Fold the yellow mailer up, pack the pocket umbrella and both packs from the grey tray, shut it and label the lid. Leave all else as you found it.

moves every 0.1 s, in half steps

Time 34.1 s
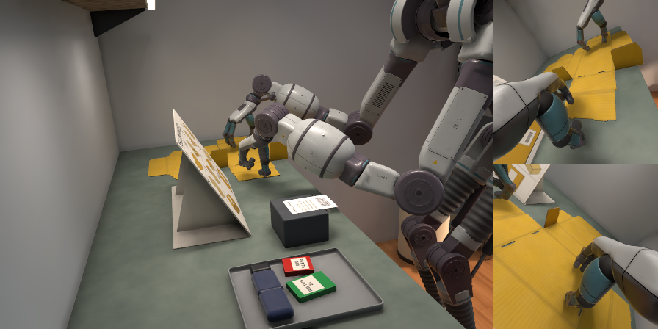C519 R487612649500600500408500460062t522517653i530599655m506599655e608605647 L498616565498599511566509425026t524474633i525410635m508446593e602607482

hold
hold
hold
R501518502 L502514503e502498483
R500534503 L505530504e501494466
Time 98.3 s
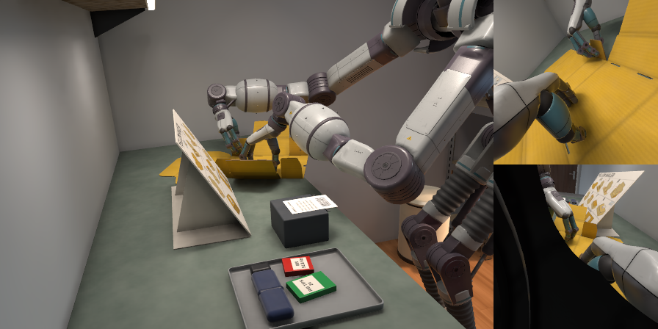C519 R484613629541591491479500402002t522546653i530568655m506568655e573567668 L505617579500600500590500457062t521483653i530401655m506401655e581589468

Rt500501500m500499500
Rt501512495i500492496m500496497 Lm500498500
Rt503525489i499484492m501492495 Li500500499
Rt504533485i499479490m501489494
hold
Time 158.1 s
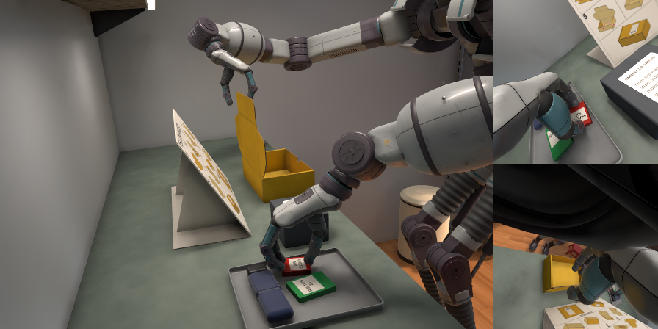C519 R489556579494598480595500468039t521528653i530588655m506588654e548527660 L517615425497600500600503504039t522467652i530411654m506406654e641516381

L502504499t500502500i500501500
L508504501t500502501m500502500
L518504504t500503501i500499500
L526504505
L528504504t500503500m500501500
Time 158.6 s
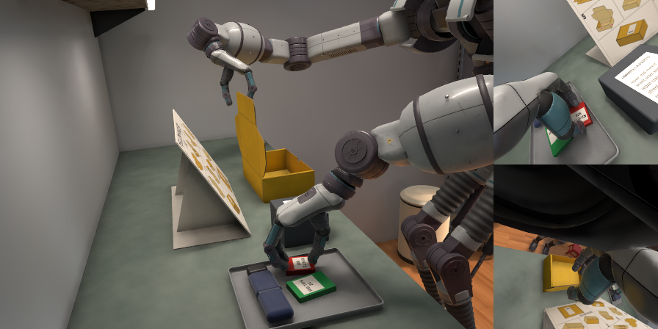C519 R488556579494598480595500468039t521528653i530588655m506588654e548527660 L520615426498600500600502504040t522469652i530411654m506407654e643515381

R500500500 Lt500508501i500495501m500497501
Lt499517502i500487501m500490501
Lt499522501i500483500m500486500
Li500484500m500488500
hold
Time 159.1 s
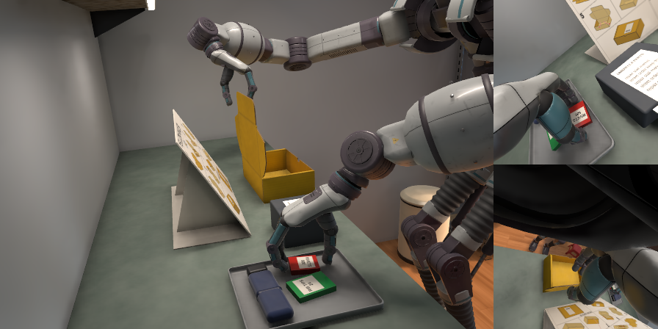C519 R488556579494598480595500468039t521528653i530588655m506588654e548527660 L522615426499600500600501504075t521489653i530394655m505393654e644514381

Li500497500
hold
hold
hold
L497510500
L494516499t501497500i500501500m500502500
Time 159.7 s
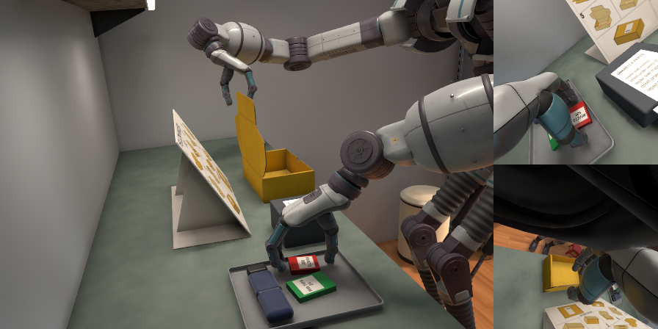C519 R488556579494598480595500468039t521528653i530588655m506588654e548527660 L522615426499600500600501504081t521492653i530391655m505391655e644515381

L496514501t501494500i500505500m500505500
Lt500494500
L500504500t500494500i500505500m500505500
Lt500495500i500505500m500505500
Li500502500m500501500
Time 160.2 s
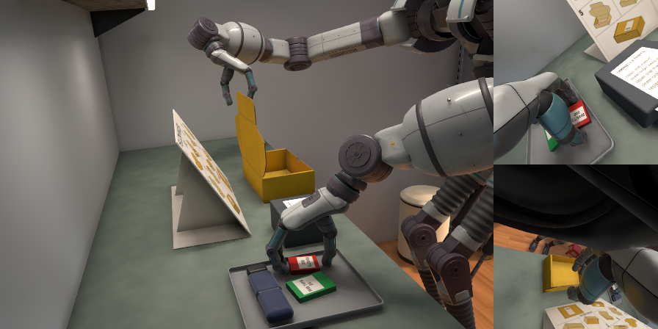C519 R488556579494598480595500468039t521528653i530588655m506588654e548527660 L521617426499600500600501504070t521488653i530398655m506398655e643515381

Lt501485499i500508499m500504499
Lt502473497i500515498m500508498
Lt502470496i500517498m500510498
Lt500505501i500497501m500498501
Lt500507501i500496501
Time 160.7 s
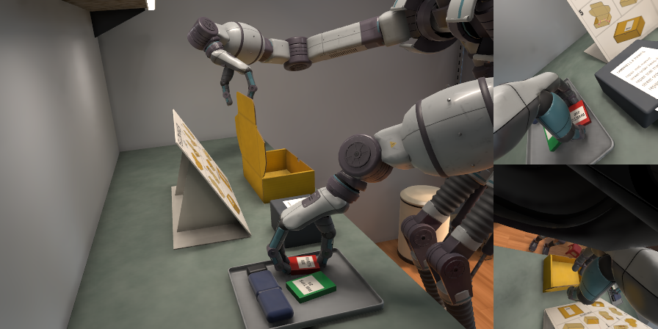C519 R488556579494598480595500468039t521528653i530588655m506588654e548527660 L521617426499600500600501504055t522478653i530404654m505402654e643515381

Lt500508501i500496501
Lt500507500i500498500
Li500500499
Lt500499500i500501499m500502500
Lt500495500i500505500m500505500
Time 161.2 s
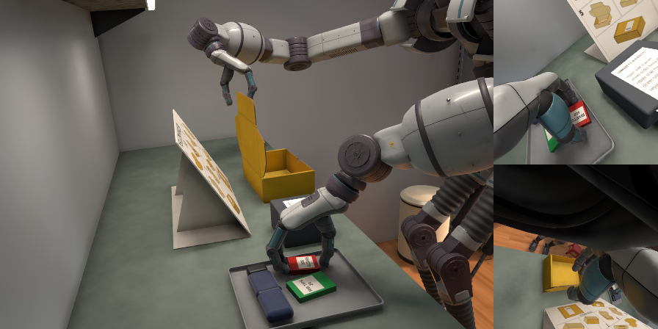C519 R488556579494598480595500468039t521528653i530588655m506588654e548527660 L521617426499600500600501504064t521485653i530400654m505400655e643516381

Lm500505500
Lt500495500i500505500m500505500
Li500505500m500506500
Lt500499500i500501500m500501500
Lt501486499i500507499m500503499
Lt502472495i500515497m501507497
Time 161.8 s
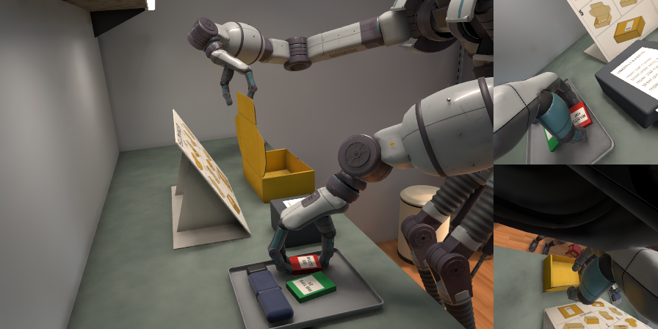C519 R488556579494598480595500468039t521528653i530588655m506588654e548527660 L521617426499600500600501504057t522483653i530406655m505406655e643515381

Lt503462491i499522495m501511496
Lt503464492
Lt503463492i499523495m500513497
hold
Li500523495
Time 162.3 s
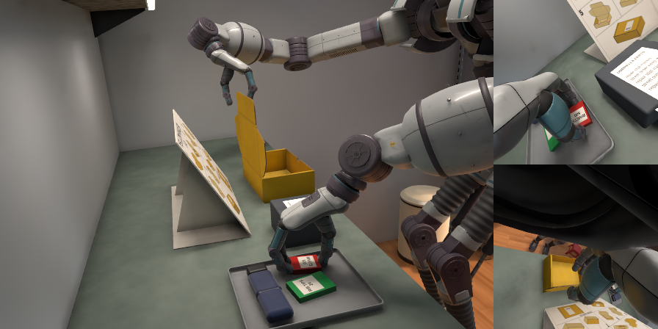C519 R488556579494598480595500468039t521528653i530588655m506588654e548527660 L521617426499600500600501504054t522481653i530407654m506407654e643515381

Lt502464492
L500494500t502466492i500521495
L500476500t502467493i500521496m500512498
L501448514i500520496
L505422542t502468493m501511497
L510414568i499519496
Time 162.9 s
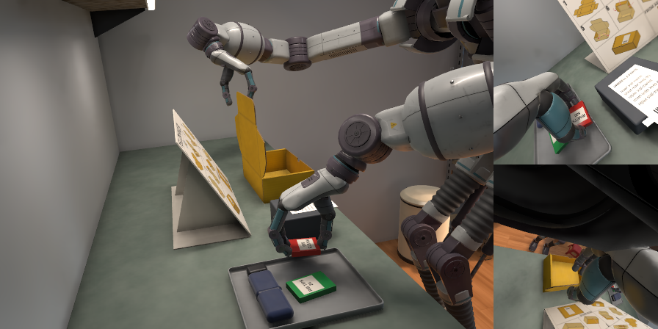C519 R488556579494598480595500468039t521528653i530588655m506588654e548527660 L522606431498600500600502504054t521481653i530407654m506407655e645513380

L518420585500498500500t502470494
L524436596500496500500m500511497
L530450601500494497500
L535462604500494497500
L541474608500494497500e462520507
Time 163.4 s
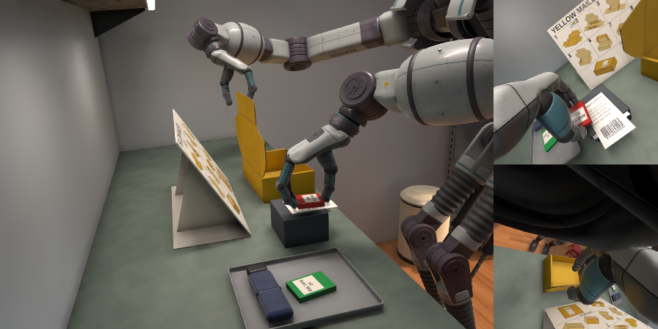C519 R488556579494598480595500468039t521528653i530588655m506588654e548527660 L529592455499600500600501508054t521481653i529407654m506407655e642514381

L540482611500494500500e449526512
L534486613500494500500
L528492615500494497500
L517492616500496497500
L508494618500496497500e390564547
